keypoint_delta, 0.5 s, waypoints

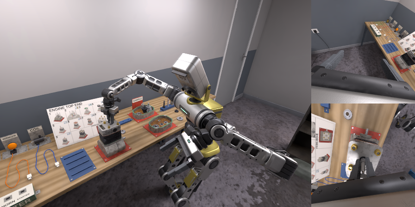R -282 654 942, 0 100 0, 92 0 -40, 15. L 61 471 442, -80 58 -15, -19 0 98, 110. Base. Camera 893, 2 47 88, 100 -4 0

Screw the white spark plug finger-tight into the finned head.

R500500500488499503509499496 L500500500 B500500500
